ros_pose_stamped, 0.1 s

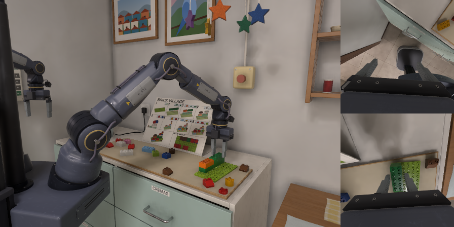R 413 -612 63, 0 0 -100, -50 -87 0, 40. L 358 259 213, 0 0 -100, 0 -100 0, 110. Base. Camera -544 -595 400, 96 21 -17, 21 -98 0
right_pose: {position: {x: 0.4134, y: -0.6122, z: 0.0631}, orientation: {x: -0.966, y: 0.257, z: -0.002, w: 0.000}}
right_gripper: {position: 0.0404}
left_pose: {position: {x: 0.3582, y: 0.2588, z: 0.2127}, orientation: {x: -1.000, y: 0.000, z: 0.001, w: 0.001}}
left_gripper: {position: 0.1100}
base: {forward: 0.0000, left: 0.0000, turn_left: 0.000}

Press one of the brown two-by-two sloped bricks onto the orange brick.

right_pose: {position: {x: 0.4028, y: -0.6376, z: 0.0841}, orientation: {x: -0.969, y: 0.249, z: -0.001, w: 0.000}}
left_pose: {position: {x: 0.3579, y: 0.2596, z: 0.2125}, orientation: {x: -1.000, y: 0.000, z: 0.000, w: 0.000}}
